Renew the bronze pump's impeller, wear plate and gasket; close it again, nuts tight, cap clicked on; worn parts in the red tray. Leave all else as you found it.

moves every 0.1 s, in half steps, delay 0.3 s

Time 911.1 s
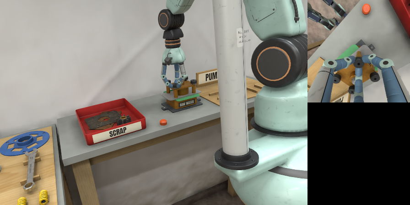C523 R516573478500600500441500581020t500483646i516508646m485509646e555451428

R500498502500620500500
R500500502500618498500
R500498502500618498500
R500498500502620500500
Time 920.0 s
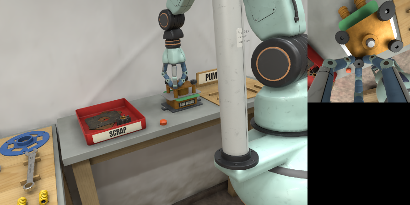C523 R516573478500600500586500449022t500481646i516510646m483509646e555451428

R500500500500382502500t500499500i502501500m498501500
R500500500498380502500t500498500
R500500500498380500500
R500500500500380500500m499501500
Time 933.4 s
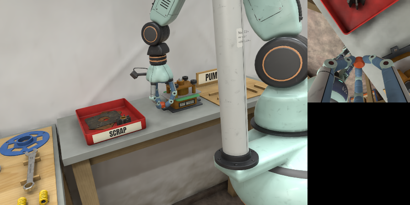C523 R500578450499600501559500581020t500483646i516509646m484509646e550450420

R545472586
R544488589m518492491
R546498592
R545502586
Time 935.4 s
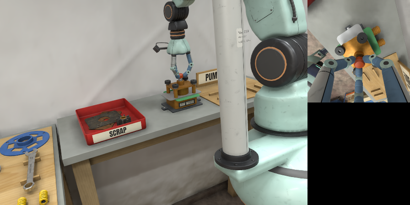C523 R522567490501600500559499581020t500484646i516509646m484510646e557452431

R500508500
R500508500
R500510500i481491489m517490490
R500508500
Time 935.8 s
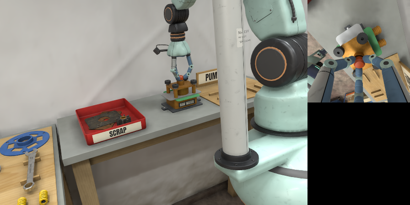C523 R522569490501600500559499581020t500484646i516509646m484510646e557452432

R500500500i481491490
Rt500513494i483490491m517491491
hold
hold
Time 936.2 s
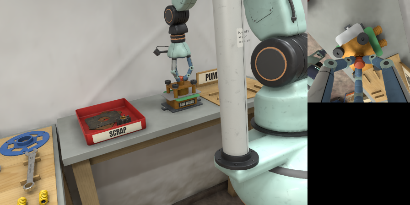C523 R522570490501600500559499581019t500483646i516509645m484508645e556453432

hold
Rm517493491
Rt500507497i490494495m509496496
R498498502t500501500i499499500m501500500
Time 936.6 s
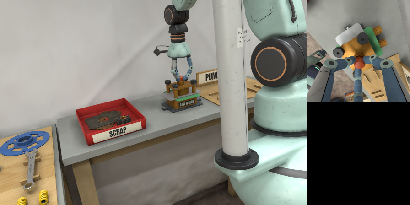C523 R522570490501600500559499581018t500484646i515510645m485507645e556453432

Rt500497500i502501500m498502500
Rt500496500i503502500m497502500
hold
hold
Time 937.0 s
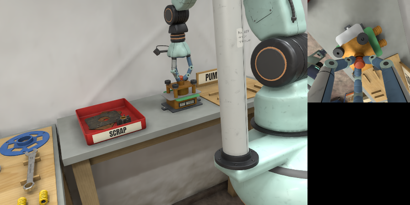C523 R522569490501600500559499581020t500483646i515511646m483507646e556453432

Ri500499500
Ri500499500
hold
hold
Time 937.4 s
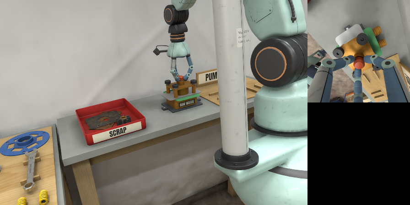C523 R522569491501600500559499581026t500480646i518512646m481509646e556453432

hold
hold
R500496500
R500484500
R502476500
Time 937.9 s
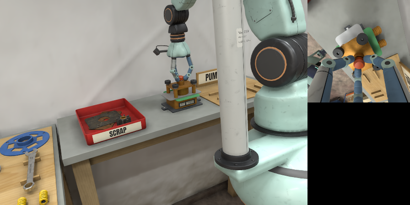C523 R522569491501600500559499581025t500480646i518511646m481509645e556453432

R502476500
R502482500m501500500
hold
R500498500
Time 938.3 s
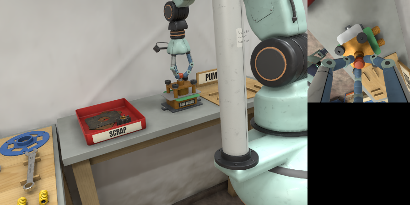C523 R522566491501600500559499581025t500480646i518511646m481509645e557452431

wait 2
Rt500503501i497498501m503500501
hold
Rt500504501m504500501
Rt500509495i488492493m512494493
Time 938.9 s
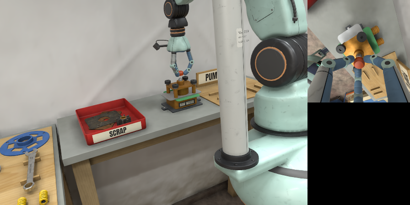C523 R522564491501600500559499581025t500480646i518511646m481509646e558451430

Rt500522486i472483479m528484480
Rt500532477i461477463m538478464
R500502500i461477463m538479465
R500506500i462477464m538481467
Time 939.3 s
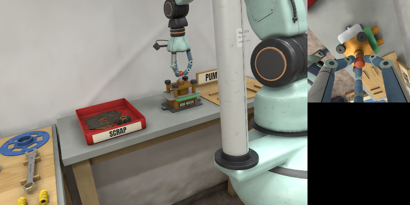C523 R522564491501600500559499581022t500483647i517510647m483509647e558451430

R500512500i463476465
R500514500i464475466m539484467
R500514500t500526483i468476471m537486472
R500514500t500520488i474478479m531490480
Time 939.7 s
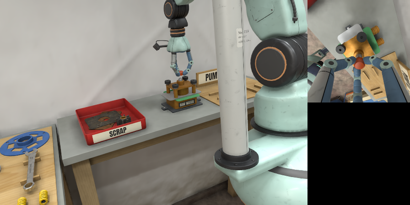C523 R522565491501600500559499581018t500485645i514512645m483505645e558451430

R500512500
hold
hold
R500504500t500523487i469480476m531487479
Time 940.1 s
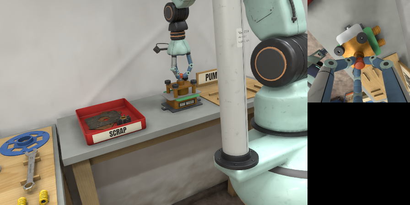C523 R522568491501600500559499581018t500485645i514511645m483506645e557452431

R500508500i469481475
Rt500524485i467480472m533486476
Rt500526484i465479470m534485474
Rt500528482i463478467m536484471
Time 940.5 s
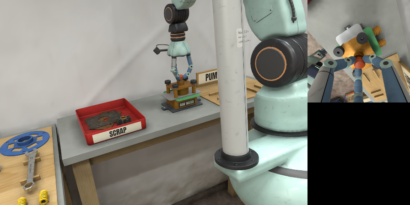C523 R522569490501600500559499581018t500484645i516509646m485507645e557452432

Rt500530479i461477463m538482467
Rt500530480
R500504502m538483468
R500508502i462476463
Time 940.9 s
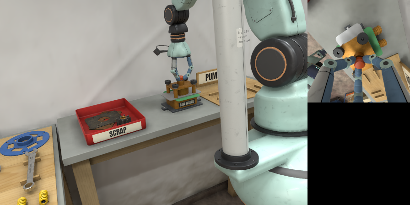C523 R522569490501600500559499581018t500484645i516510646m485507645e556453432

Ri463478465m536482468
Rt500526482i465479469m533484472
Rt500526483i466479471m532485473
hold
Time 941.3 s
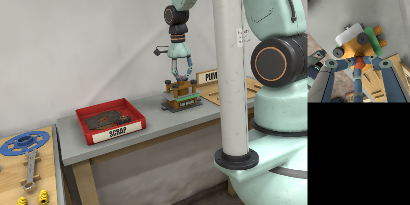C523 R522570490501600500559499581013t500487643i514509644m487505643e556453432

Rm533487474
R502506502i469477472m534488474
R502510502i470475472m534489474
Rt500526482m534490474
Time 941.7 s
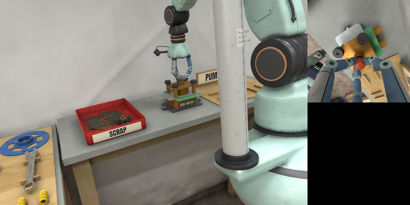C523 R522570490501600500559499581012t500487643i512510644m487502643e556453432

Ri471474472
Rt500525483i472474474m533492476
Rt500522487i476476479m530495481
Rt500518489i481477483m526497485
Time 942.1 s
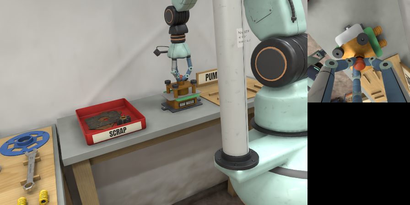C523 R522570490500600501559499581011t500487643i510511644m487500642e556453432

R500514502t500515492i486479488m522500490
R500518502t500512494i490480491m519503493
R500518502498500500500t500511495i485487491m517497492
hold
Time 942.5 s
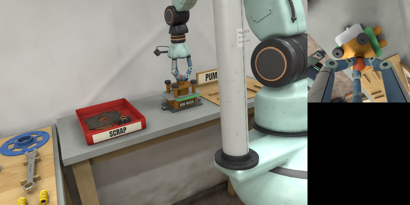C523 R522570490500600501559499581011t500487643i511511644m487501642e556453432

Rt500512494i483488489m518495490
Rt500514493i482487488m519494489
Rt500515492i481486488m520495489
R500518500t500516491i481485487m521495488
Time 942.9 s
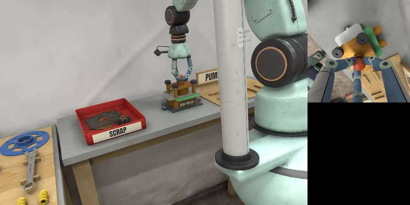C523 R522570491500600500559500580012t500486644i512509644m487502643e556453433

R500520500i480484487
R500522500t500517491i480484486m523495487
Rt500518490i479483485m524495486
Rt500519489i478482484m525494485
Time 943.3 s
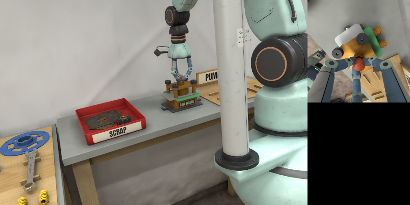C523 R522571491500600500559500580012t500486644i511511643m487500642e556453433

Ri477481483
Rt500521488i476480482m527494483
R502526500
R502530500t500522487i475479481m529493482
